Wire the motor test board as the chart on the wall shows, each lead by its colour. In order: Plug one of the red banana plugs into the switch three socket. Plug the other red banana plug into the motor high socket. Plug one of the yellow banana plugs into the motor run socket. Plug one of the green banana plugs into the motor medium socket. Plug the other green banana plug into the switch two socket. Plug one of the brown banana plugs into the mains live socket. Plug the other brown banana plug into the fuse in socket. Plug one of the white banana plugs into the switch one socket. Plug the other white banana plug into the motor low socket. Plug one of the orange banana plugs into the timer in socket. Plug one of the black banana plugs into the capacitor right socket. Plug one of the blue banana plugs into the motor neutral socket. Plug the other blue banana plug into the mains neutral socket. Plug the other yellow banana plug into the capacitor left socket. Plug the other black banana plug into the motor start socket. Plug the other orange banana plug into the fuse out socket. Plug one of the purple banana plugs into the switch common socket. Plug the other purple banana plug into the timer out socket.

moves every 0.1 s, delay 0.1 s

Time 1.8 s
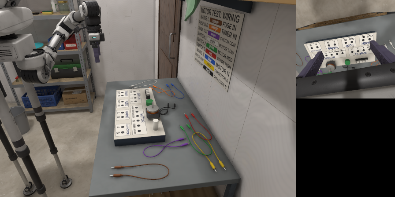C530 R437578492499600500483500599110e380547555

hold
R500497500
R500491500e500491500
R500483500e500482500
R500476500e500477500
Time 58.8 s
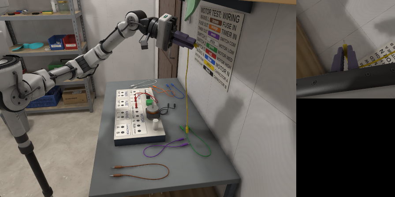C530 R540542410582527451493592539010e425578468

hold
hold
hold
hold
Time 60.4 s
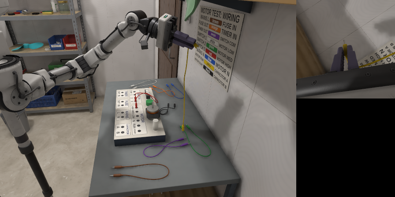C530 R540542410582527451493592539010e425578468

hold
hold
hold
hold
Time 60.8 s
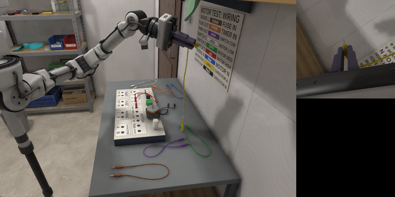C530 R540542410582527451493592539010e425578468

hold
R500500497
R501500494
R501500489
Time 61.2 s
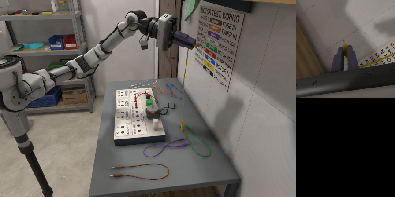C530 R540542409582527450493592539010e425578468

R501500485
R501501482502500500500
R502502479504501500500
R502504476507503499500
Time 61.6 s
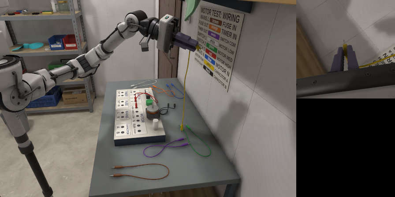C530 R540542403582528451493591541010e427577467

R501507475509505499500e508490497
R501512475512506499500
R500517475514507498500
R500523478515508498500
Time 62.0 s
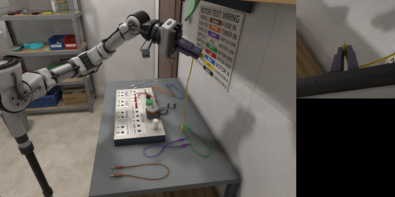C530 R541546392579534449498584554010e431573466

R500530483515508498500e504502498
R499536488514508499500e500505500
R498540492514509499500e499508500
R497541499514509498500
